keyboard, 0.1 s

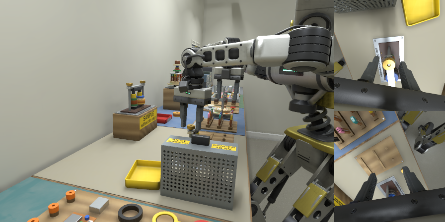R 258 140 922, 0 100 0, 83 0 -56, 58. L 82 199 683, 0 100 0, -80 0 60, 44. Base. Camera 335, 0 22 98, 100 -2 0

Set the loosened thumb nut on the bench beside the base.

L> a1 e13
